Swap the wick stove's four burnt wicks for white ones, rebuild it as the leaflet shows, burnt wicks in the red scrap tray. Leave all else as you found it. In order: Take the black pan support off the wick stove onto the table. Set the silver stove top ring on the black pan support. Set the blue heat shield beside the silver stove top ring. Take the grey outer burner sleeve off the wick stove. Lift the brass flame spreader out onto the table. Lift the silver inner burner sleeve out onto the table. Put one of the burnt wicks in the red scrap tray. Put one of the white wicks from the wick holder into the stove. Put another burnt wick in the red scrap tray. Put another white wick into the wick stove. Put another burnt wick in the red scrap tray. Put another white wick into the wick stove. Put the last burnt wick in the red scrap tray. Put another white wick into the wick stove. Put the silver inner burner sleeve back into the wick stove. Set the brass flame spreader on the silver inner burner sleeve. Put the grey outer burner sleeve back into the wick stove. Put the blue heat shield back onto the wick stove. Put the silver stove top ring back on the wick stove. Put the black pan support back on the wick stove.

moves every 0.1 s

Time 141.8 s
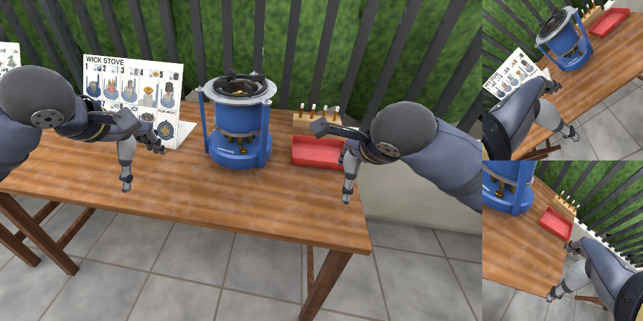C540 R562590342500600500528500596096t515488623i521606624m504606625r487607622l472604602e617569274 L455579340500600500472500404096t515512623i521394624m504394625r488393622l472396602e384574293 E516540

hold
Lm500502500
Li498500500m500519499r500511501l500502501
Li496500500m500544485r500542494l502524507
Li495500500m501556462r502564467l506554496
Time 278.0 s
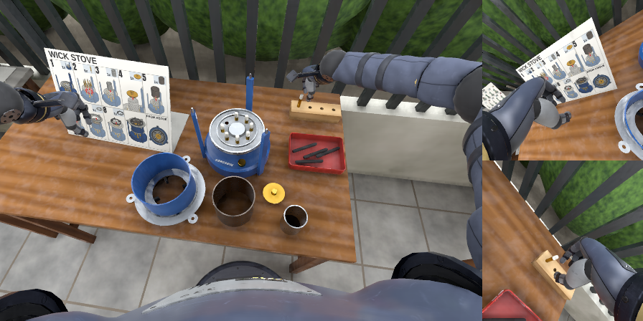C560 R561645403509600501488500599012t515528624i515566625m506544574r490540566l479539559e597563316 L404619346500600500508500400012t515472624i515434625m506456574r490460566l479461560e367557252 E495560

R500510528500504509500
R501511513
R501505503500501501500
hold
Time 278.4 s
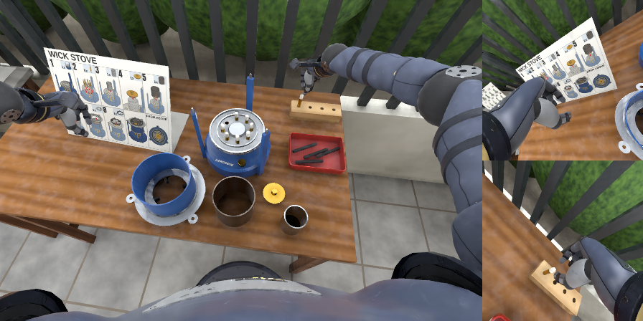C560 R561648411500600500492500600012t515528624i515566625m506544574r490540566l479539559e589567318 L405619346500600500508499400012t515472624i515434625m506456574r490460566l479461560e368557252 E495560

hold
hold
hold
hold
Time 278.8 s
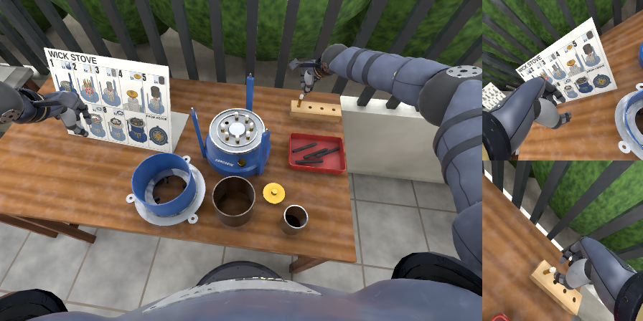C560 R561648411500600500492500600012t515528624i515566625m506544574r490540566l479539559e589567318 L405619346500600500508499400012t515472624i515434625m506456574r490460566l479461560e368557252 E495560

R500508500
R499515501
R499518500
R500516500t500504500i500496500
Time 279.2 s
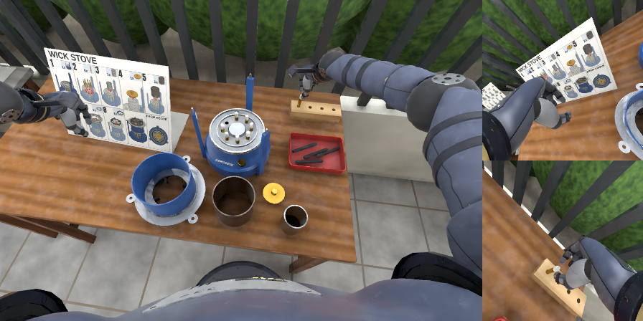C560 R561654411500600500492500600012t515528624i515566625m506544574r490540566l479539559e586571318 L405619346500600500508499400012t515472624i515434625m506456574r490460566l479461560e368557252 E495560

R500513500
R500509500t500504500i501495500
R500504500t500504500i501495500
Rt500504500i501495500
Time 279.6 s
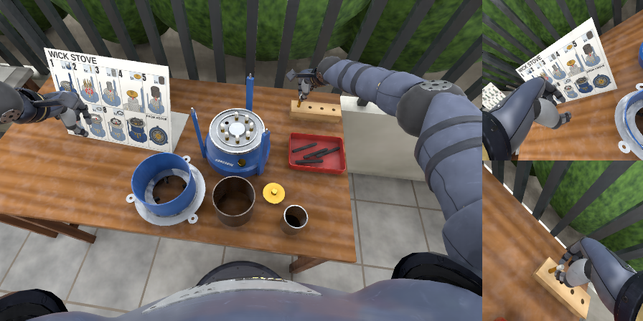C560 R561657411500600500492500600005t515533624i516561625m506544574r490540566l479539559e584574318 L405619346500600500508500400012t515472624i515434625m506456574r490460566l479461560e367557252 E495560

Rt500504500i500495500
Rt500502500
Rt500503499i500496499m500500499
Rt501508497i502492497m500500497r500500498l500501498
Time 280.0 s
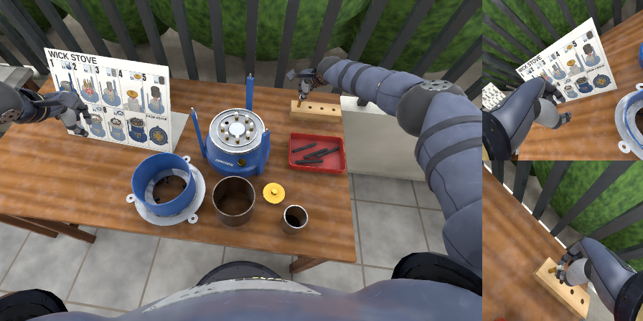C560 R561657411500600500492500600002t515534625i516558626m506544574r490540566l479539559e584574318 L405619346500600500508500400012t515472624i515434625m506456574r490460566l479461560e368557252 E495560

Rt501511496i502489496r500500497l501500497
Rm500500497
R500499500t501512496i501489496m500500497r500500497l501501497
R500491500t501511497m500500497r500500497l500500498
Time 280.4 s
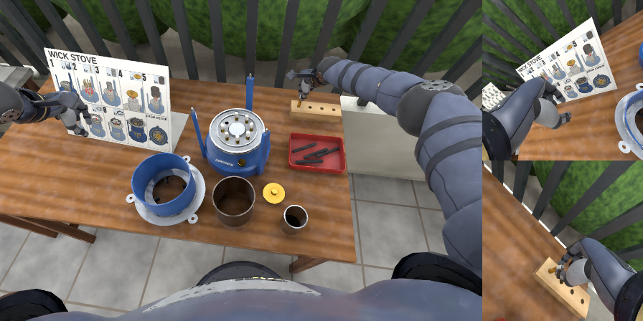C560 R561657411500600500492500600000t515535624i516557625m506544570r491540562l479540556e584574318 L405619346500600500508499400012t515472624i515434625m506456574r490460566l479461560e368557252 E495560

R500480500m500500497l500500498
R500468500m500500497r500500497l500500498
R498460498e519472500
R489457494500499500500m500500497r499501497l500501498e518469500
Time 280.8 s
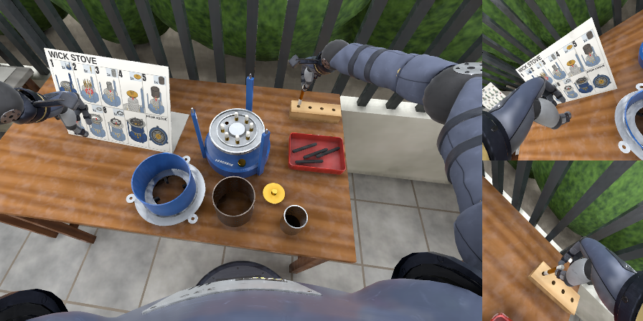C560 R560643411500600501492499600000t515535624i516557625m506544567r491540559l479540553e590566318 L404619346500600500508499400012t515472624i515434625m506456574r490460566l479461560e367557252 E495560

R479460488499498500500e514472500
R469465483499498500500e510476499
R463469480500498501500m500500497r500501498l500501499e506479500
R459473478500497501500
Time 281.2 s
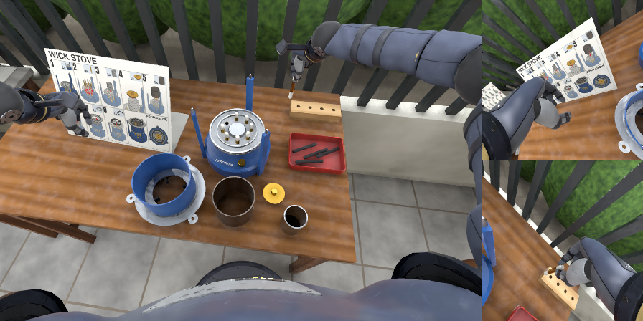C560 R546628403500600501489499599000t515535624i516557625m506544564r490541557l478541552e595555318 L405619346500600499508499400012t515472624i515434625m506456574r490460566l479461560e368557252 E495560

R459476477
R457478476499498500500
R456480476499497500500m500501500r500502499l500501499e490487505
R455482476e485487507 Le500498501
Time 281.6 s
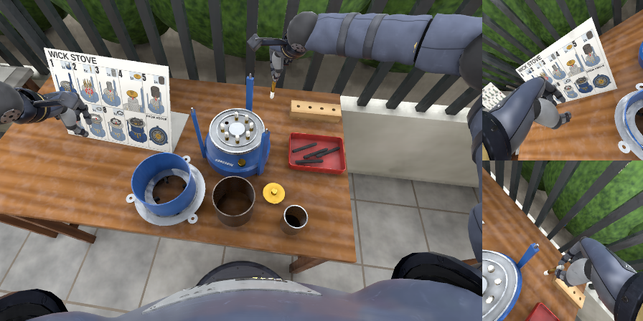C560 R528619393500600500485500599001t515535624i516557625m506545563r490543556l478542551e593549319 L405619346500600499508499400012t515472624i515434625m506456574r490460566l479461560e367556252 E495560

R455484475499498500500e483490507
R454485475500498500500e481493507
R455489475500497500500e476493508
R455495475
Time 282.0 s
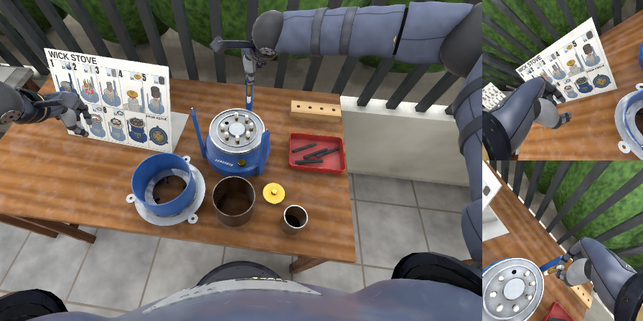C560 R508613383500600500482500598001t515535624i516557625m506545563r490543555l478542551e584545322 L405619346500600499508499400012t515472624i515434625m506456574r490460566l479461560e367556252 E495560

R456502476499498500500
R463513480
R473522485500498500500
R485525491
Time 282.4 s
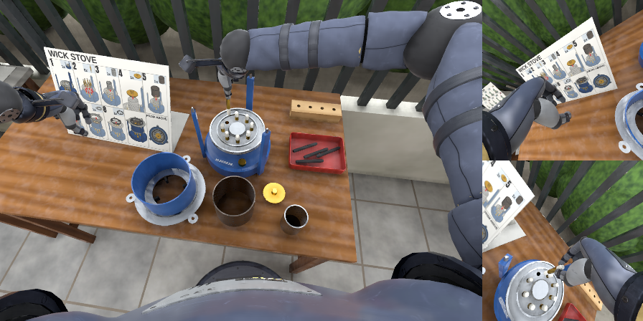C560 R494619375500600500479500598001t515535624i516557625m506545563r490543555l478542551e574548325 L405619346500600500508500400012t515472624i515434625m506456574r490460566l479461560e368556252 E495560

R494523496500499500500
R499514499e497505500
hold
R499499500
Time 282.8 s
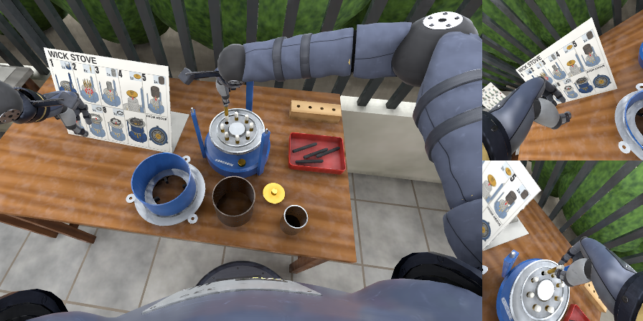C560 R493625374500600500479500598001t515535624i516557625m506545563r490543555l478542551e572552325 L405619346500600500508500400012t515472624i515434625m506456574r490460566l479461560e367556252 E495560

hold
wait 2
R501500500
hold
hold
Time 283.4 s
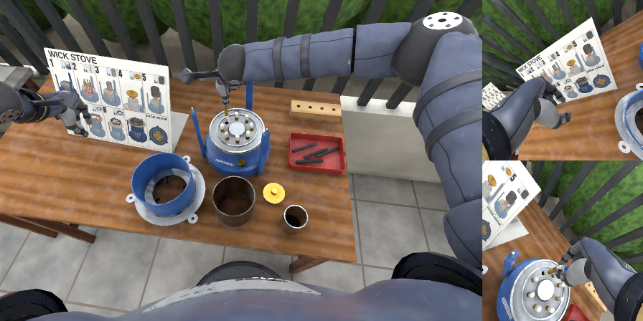C560 R493625374500600500479500598001t515535624i516557625m506545563r490543555l478542551e572552325 L405619346500600500508500400012t515472624i515434625m506456574r490460566l479461560e367556252 E495560

hold
R500502500
R500504501501500501500
R500504501
R500503500
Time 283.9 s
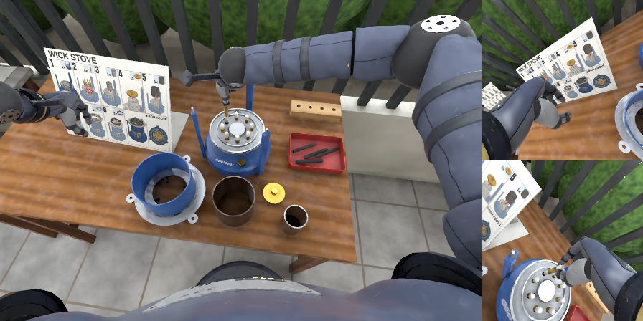C560 R493626374499600501479499598001t515535624i516557625m506545563r490543555l478542551e572553325 L405619346500600500508500400012t515472624i515434625m506456574r490460566l479461560e368556252 E495560

R500504500
R500508499
R500513499
R500518500
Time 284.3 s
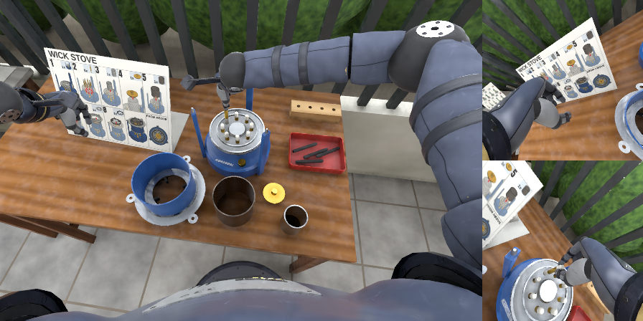C560 R493629374499600501479499598001t515535624i516557625m506545563r490543555l478542551e571555325 L405619346500600500508500400012t515472624i515434625m506456574r490460566l479461560e368556252 E495560

R500523500
R501527500e494513499
R501525500
R500519500
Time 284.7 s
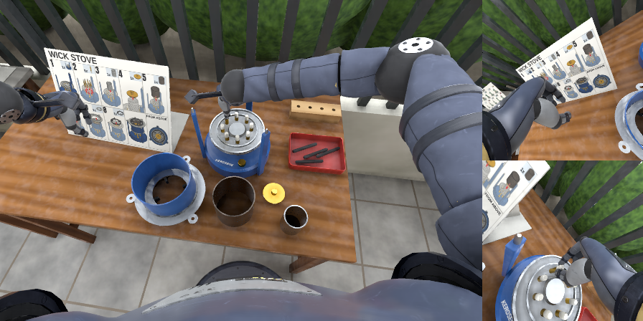C560 R493640374499600500479499598001t515535624i516557625m506545563r490543555l478542551e569561324 L405619346500600500508500400012t515472624i515434625m506456574r490460566l479461560e367556252 E495560

R500513499
R500509500
hold
hold
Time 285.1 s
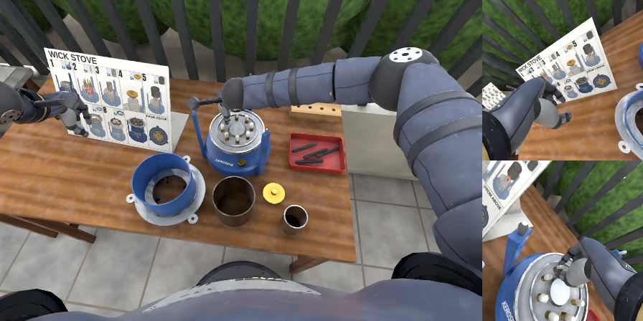C560 R493644374499600501479499598001t515535624i516557625m506545563r490543555l478542551e568564324 L405619346500600500508500400012t515472624i515434625m506456574r490460566l479461560e367556252 E495560

R501500500
hold
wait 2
R500501500t500506498i501495498
R500502500t499500500i500499500
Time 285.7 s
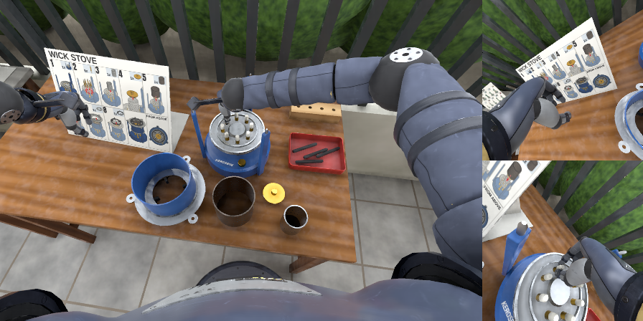C560 R493644374499600501479499598001t515535624i516557625m506545563r490543555l478542551e568564324 L405619346500600500508500400012t515472624i515434625m506456574r490460566l479461560e367556252 E495560

Rt500498500i500501500
Rt500497500i499503500
Rt501496500i500504500
Rt500494500i499507500m500500502r500499502l500499501
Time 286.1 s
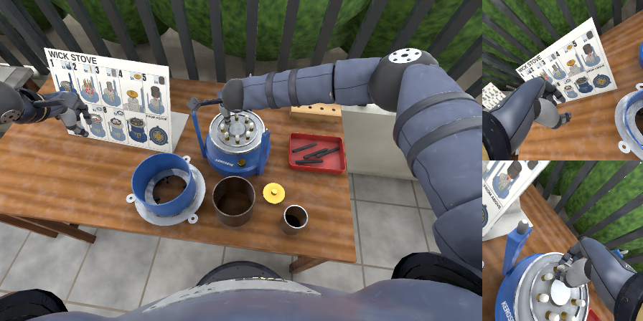C560 R493645374499600501479499598006t515532624i516560625m506545563r490543555l478542551e568564324 L405619346500600500508499400012t515472624i515434625m506456574r490460566l479461560e367556252 E495560

Rt500496500m500497504r500496504l501497503
Rm500499504r500499505l500498504
R500498499m500499507r500499503l501498506 L502499499t501504500i500496500
R500489500r500500506 L509497497500502500500t501513500i500487500
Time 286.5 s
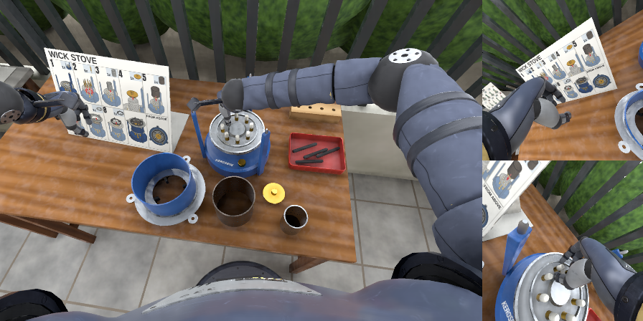C560 R493645374499600501479499598012t515528624i515566626m507544568r490541560l478540555e568564324 L405619346500600499508499400013t515473624i515434625m506456574r490460566l479461560e368556252 E495560

R502478501m500501504l501500504 L520494493500503500500t501521500i500479500
R507469502m500500502r500499505l500500502e511479502 L535497489500504500500t500526500i500474500
R514465503m500500502l500500502e517476501 L546502485500506500500t500520500i500480500
R527467507e526478498 L551506483500507500500
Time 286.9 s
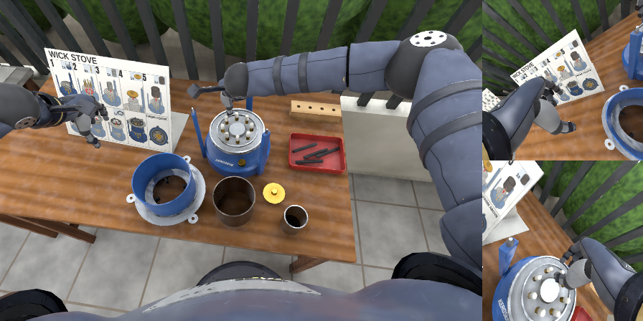C560 R495635375499600501479499598012t515528624i515566626m507544572r490540565l479539559e573556324 L416618342500600500503500400047t515495625i515410626m506456574r490460566l479461560e368557255 E495560

R537472511m499500502e532480495 L552508482500507500500
R544478513 L552509483500507500500
R547483513 L552510483500507500500
R548486514 L551511483500507500500
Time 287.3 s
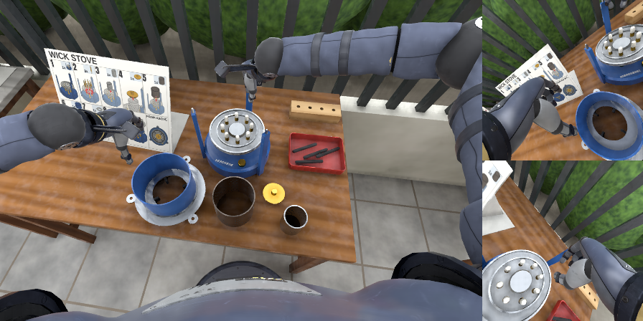C560 R513623380499600501479499598012t515528624i515566626m506543574r490540566l479539559e588550321 L440622334500600500492500400059t515503625i515403626m506456574r490460566l479461560e372563263 E495560

R548488515499500499500e532490487 L551511483500507500500
R549490514e529488486 L551512483500507500500
R549491514 L551512482500507500500
R550492514 L551512483499506500500e528522532
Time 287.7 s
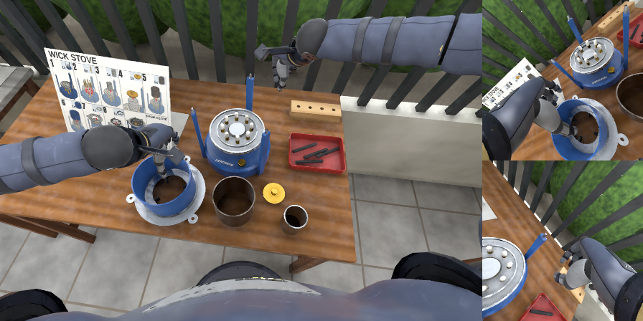C560 R534618386500600500479500598012t515528624i515566626m506543574r490540566l479539559e601546315 L462627326500600500481500402059t515503625i515403626m506456574r490460566l479461560e381572275 E495560

R550493514 L551512483499506500500e531522531
R549496514 L551512483500507500500e534522529
R546500513 L550512482500507500500e537523526
R535506510 L550512483500507500500e540524523
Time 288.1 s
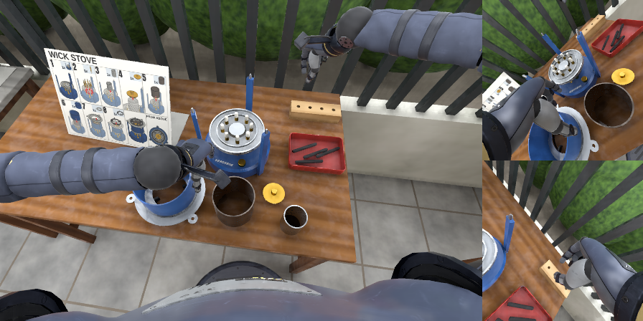C560 R555617392500600500479500598012t515528624i515566626m506543574r490540566l479539559e610545309 L484632319500600500472500404059t515503625i515403626m506456574r490460566l479461560e395582288 E495560

R522510506 L550513483500507499500e543523520
R510507503 L550513483500507499500e544520518
L550514483500507500500
L550514483500507500500
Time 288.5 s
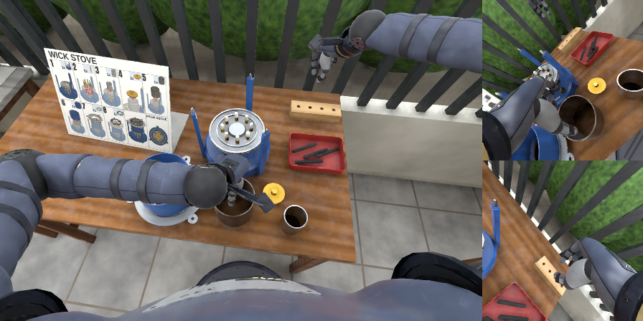C560 R561619394500600500479500598012t515528624i515566626m506543574r490540566l479539559e611547308 L505638312500600499462499407059t515503625i515403626m506456574r490460566l479461560e415591296 E495560

L550514483500507500500
L549515483501507500500e547514505
L549516483501506499500e546512503
L548517484500506499500e544512499
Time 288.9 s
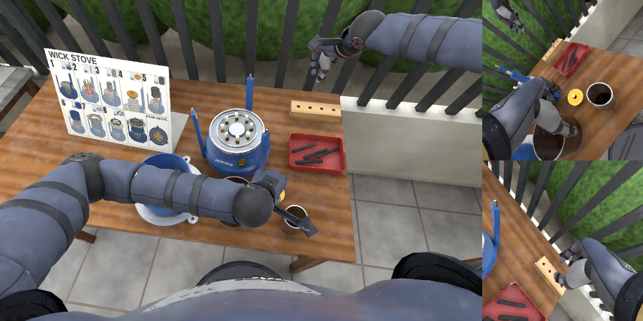C560 R561619394500600500479500598012t515528624i515566626m506543574r490540566l479539559e611547308 L527645305500600500453500412059t515503625i515403626m506456574r490460566l479461560e435598298 E495560

L545518484500507500500e541511496
L535517488500506500500e531508495
L522516492500504499500e519507495
L510509497
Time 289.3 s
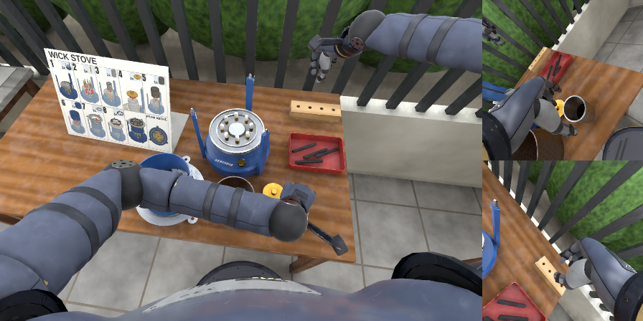C560 R561619394500600500479500598012t515528624i515566626m506543574r490540566l479539559e611547308 L542652299499600500446499416059t515503625i515403626m506456574r490460566l479461560e449602296 E495560

R499500500 L502503499
hold
hold
hold
hold
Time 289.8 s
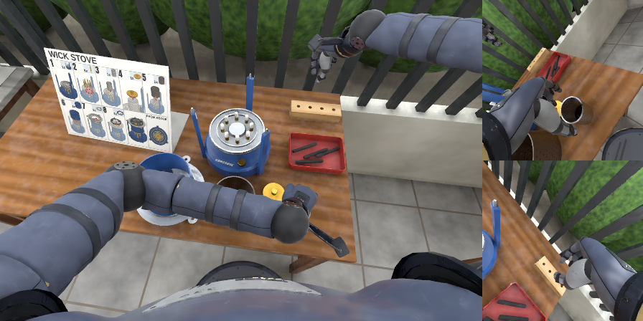C560 R561619394500600500479500598012t515528624i515566626m506543574r490540566l479539559e611547308 L543653299500600500446500416059t515503625i515403626m506456574r490460566l479461560e450602296 E495560

hold
L500508500
L499515499
L499518499
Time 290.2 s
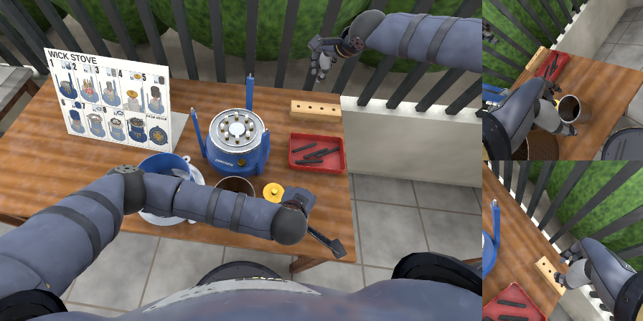C560 R561619394500600500479500598012t515528624i515566626m506543574r490540566l479539559e611547308 L543657299500600500446500416059t515503625i515403626m506456574r490460566l479461560e449603295 E495560

L500516500t500496500i500504500
L500513500i500505500
L500509500t500496500
L500505500t500496500i500504500
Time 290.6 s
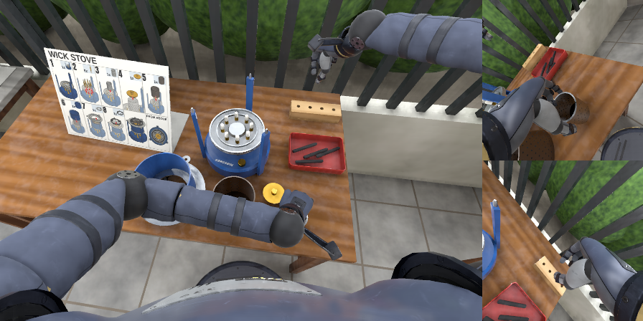C560 R561619394500600500479500598012t515528624i515566626m506543574r490540566l479539559e611547308 L543662299500600500446500416052t516499625i515408626m506456574r490460566l479461560e449605293 E495560

Lt500496500i500504500
Lt500496500i500504500
Lt500496500i500504500
Lt500496500i500504500
Lt500496500i500504500
Lt500496500i500504500
Lt500499500i500502500
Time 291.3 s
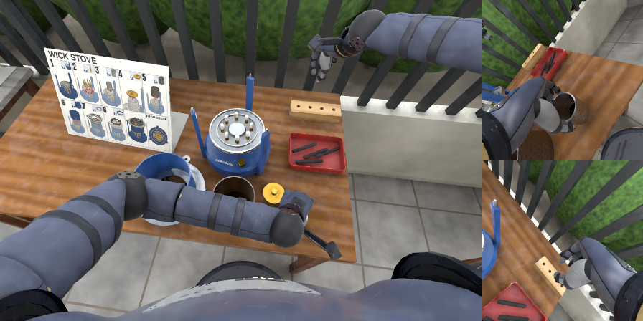C560 R561619394500600500479500598012t515528624i515566626m506543574r490540566l479539559e611547308 L543662299500600500446500416043t516493625i515414626m506456574r490460566l479461560e449606293 E495560

Lt500492500i500509500m500500498r500500499l500499498
Lt500485499i501515499m501500497r500500497l500500497
Lt500483499i501517499l501500497
Lt500482498i501518498m500500497r500500497l501500497
L500498500t501482498m500500497r500500497
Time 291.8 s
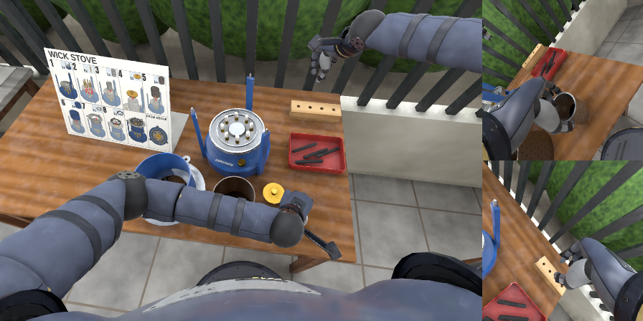C560 R561619394500600500479500598012t515528624i515566626m506543574r490540566l479539559e611547308 L543662299500600500446500416040t515491624i515416625m506456571r491460562l479461556e449606293 E495560

L500491500m500500497l500500498e501494505
L500481500m500500497r500500497l500500498
L500468500
L499458501m500500497r499500497l500499498
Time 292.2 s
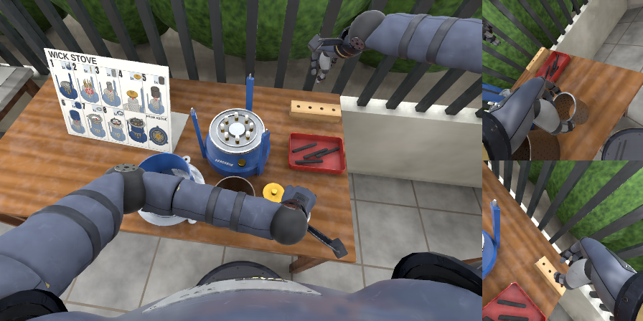C560 R561619394500600500479500598012t515528624i515566626m506543574r490540566l479539559e611547308 L543652299500600500446500416040t515491624i515416625m506456567r491460559l479461554e449603295 E495560

L498450503e501490509
L497448504m500500497r499499498l500499498e502493506
L495447507
L494448510e502477517
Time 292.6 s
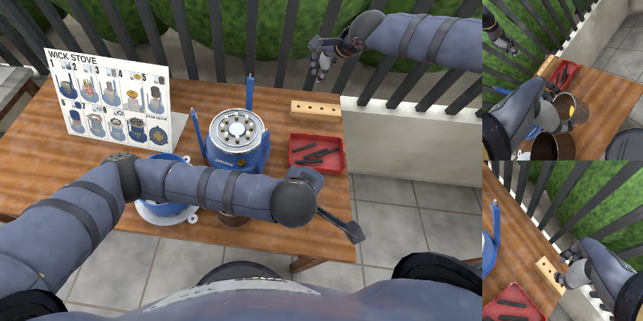C560 R561619394500600500479500598012t515528624i515566626m506543574r490540566l479539559e611547308 L541630301501600500446500416040t515491624i515416625m506456564r490459557l479460552e450599299 E495560

L492450514m500499498r500498499l500499499e499471520
L489452518e496473517
L486455523e491477514
L484458527e488478512
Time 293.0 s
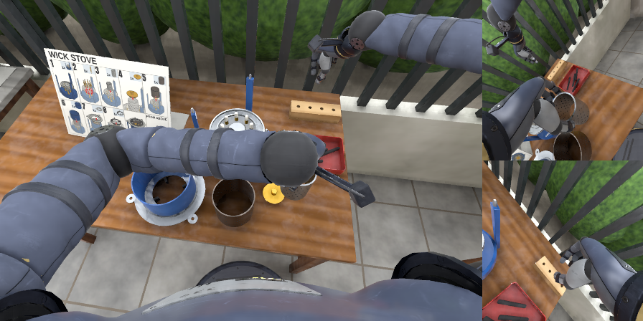C560 R561619394500600500479500598012t515528624i515566626m506543574r490540566l479539559e611547308 L536610310500600500446500416041t515491624i515416625m506455563r490458556l478459551e448587306 E495560

L481464531e483479510
L478470534
L476477539
L474482542
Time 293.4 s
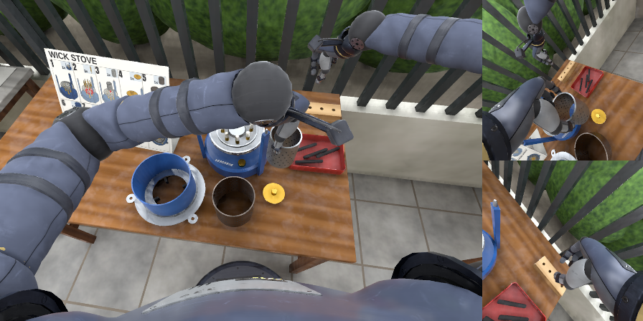C560 R561619394500600500479500598012t515528624i515566626m506543574r490540566l479539559e611547308 L527598325500600500446500416041t515491624i515416625m506455563r490458556l478459551e439580310 E495560

L473487544
L472492545
Ri501500500 L472497545
L472502545
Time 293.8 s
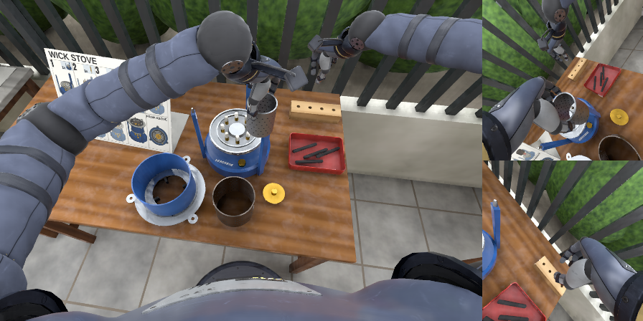C560 R561619394500600500479500598012t515528624i516566626m506543574r490540566l479539559e611547308 L515595345500600499446500416041t515491624i515416625m506455563r490458556l478459551e429576309 E495560

Ri499500500 L473508543e484504494
Ri499500500 L475515540
L478524535
L482531529
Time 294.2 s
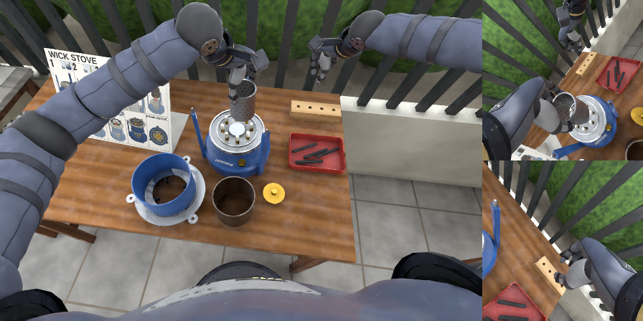C560 R561619394500600500479500598012t515528624i515566626m506544574r490540566l479539559e611547308 L505603361500600499446499416041t515491624i515416625m506455563r490458556l478459551e423578307 E495560

L487537520
L492539513
L496534507
L498526502
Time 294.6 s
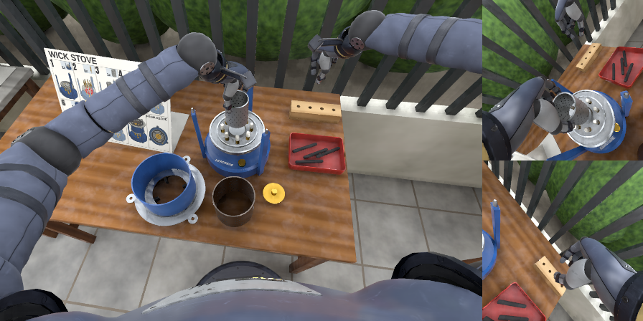C560 R561619394500600500479500598012t515528624i515566626m506544574r490540566l479539559e611547308 L502617366500600499446499416041t515491624i515416625m506455563r490458556l478459551e422584303 E495560

L499514500
hold
L500500500
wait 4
L501505499
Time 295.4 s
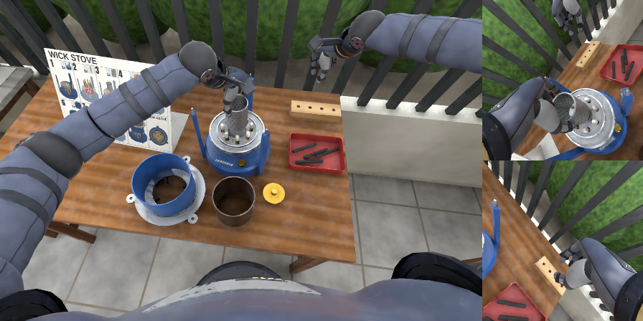C560 R561619394500600500479500598012t515528624i515566626m506544574r490540566l479539559e611547308 L502621367500600500446500416041t515491624i515416625m506455563r490458556l478459551e422586302 E495560

L501511499
L500514499
L500513500
L500513500
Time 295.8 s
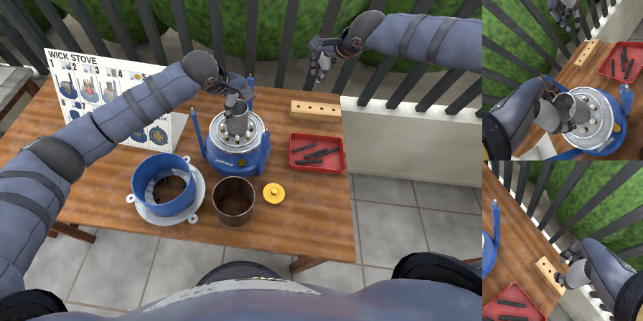C560 R561619394500600500479500598012t515528624i515566626m506544574r490540566l479539559e611547308 L502626366500600500446500416041t515491624i515416625m506455563r490458556l478459551e422589301 E495560

L500511499
L500509499
L500508500
L500505500
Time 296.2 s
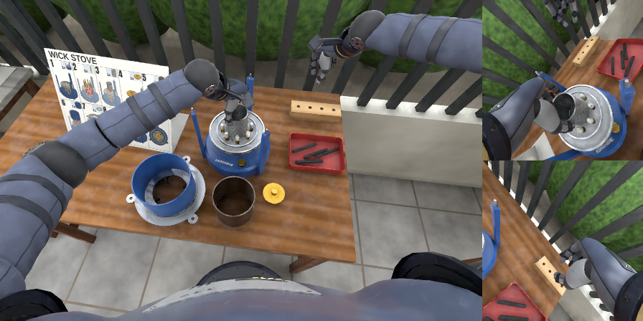C560 R561619394500600500479500598012t515528624i515566626m506544574r490540566l479539559e611547308 L502631366500600500446500416041t515491624i515416625m506455563r490458556l478459551e423590300 E495560

hold
hold
L500501499t500486499i502514499
Lt500495500i501505500
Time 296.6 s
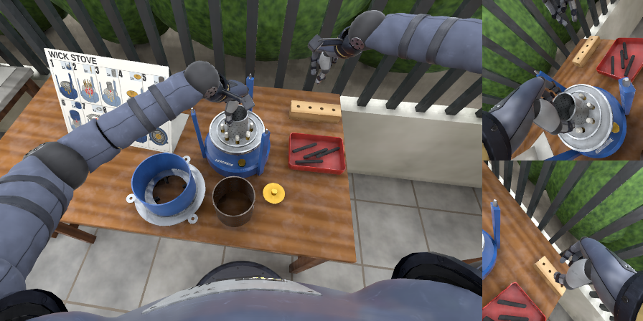C560 R561619394500600500479500598012t515528624i515566626m506544574r490540566l479539559e611547308 L502631366500600500446500416041t515491624i515416625m506455563r490458556l478459551e423591300 E495560

L500501500t500501500i500499500
Lt500502500i499498500
Lt500503500i499497500
Lt500504500i500496500
Lt500510500i500490500m500501505r500500503l500500503
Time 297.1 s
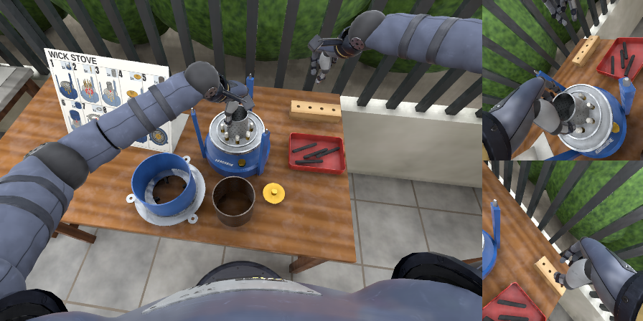C560 R561619394500600500479500598012t515528624i515566626m506544574r490540566l479539559e611547308 L502632366500600500446500416048t515496624i515411625m506455563r490458556l478459551e423591300 E495560

Lm500501506r500501504l500501503
Lt500506500m500500506r500502507l501502506
L500498500m500500506l500501503e498496502
L499488500m500500506r500500504l500500503
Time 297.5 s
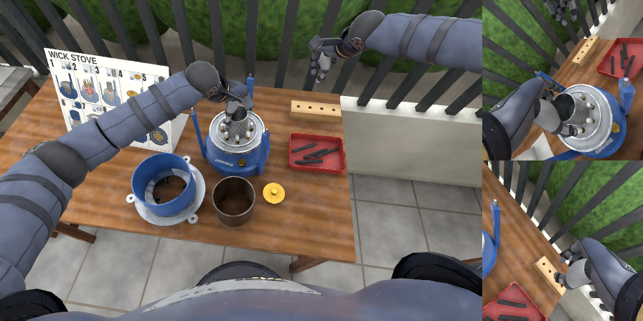C560 R561619394500600500479500598012t515528624i515566626m506544574r490540566l479539559e611547308 L502631366500600500446500416059t515503624i515404625m506456571r490460563l478460556e423590300 E495560

L500477499t500495500i500504500r500500503l501501503
L504468494t500488500i500511500l501501503
L509464487t500488500i500511500
L517467475t500488500i500511500
